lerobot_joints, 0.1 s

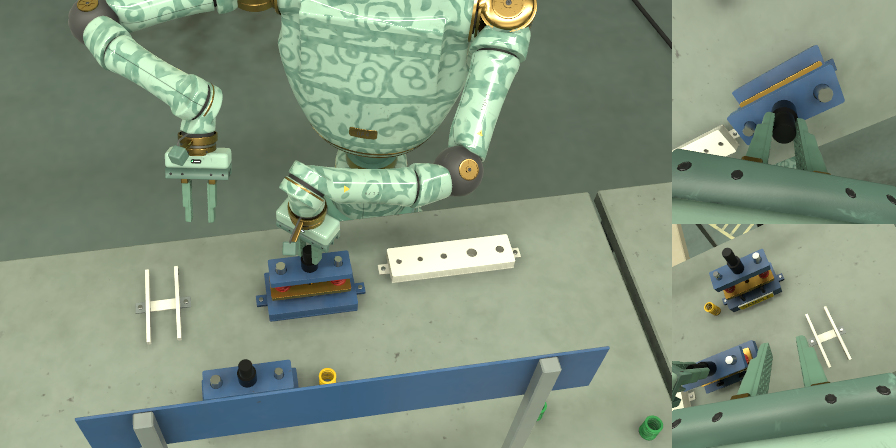R joints 88 63 -87 127 -146 83 35, 476 -240 264, 57 10 -82, 17 -98 0, 30. L joints 63 -2 -64 76 102 -133 -85, 449 -47 158, 0 0 -100, -36 -93 0, 24. Torso joints 449. Base. Camera 1324 185 1528, -57 -12 -82, -20 98 0
{"right_j1.pos": 87.8, "right_j2.pos": 63.1, "right_j3.pos": -87.3, "right_j4.pos": 127.0, "right_j5.pos": -146.5, "right_j6.pos": 83.2, "right_j7.pos": 35.3, "right_grip.pos": 27, "left_j1.pos": 63.1, "left_j2.pos": -2.3, "left_j3.pos": -64.4, "left_j4.pos": 76.3, "left_j5.pos": 102.3, "left_j6.pos": -133.2, "left_j7.pos": -85.2, "left_grip.pos": 22, "t1.pos": 449.0, "forward.pos": 0.0, "left.pos": 0.0, "turn_left.pos": 0.0}

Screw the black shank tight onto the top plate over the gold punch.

{"right_j1.pos": 87.8, "right_j2.pos": 63.1, "right_j3.pos": -87.3, "right_j4.pos": 127.1, "right_j5.pos": -146.5, "right_j6.pos": 83.1, "right_j7.pos": 35.3, "right_grip.pos": 27, "left_j1.pos": 62.1, "left_j2.pos": -3.4, "left_j3.pos": -62.6, "left_j4.pos": 75.5, "left_j5.pos": 102.2, "left_j6.pos": -135.8, "left_j7.pos": -112.0, "left_grip.pos": 0, "t1.pos": 449.1, "forward.pos": 0.0, "left.pos": 0.0, "turn_left.pos": 0.0}
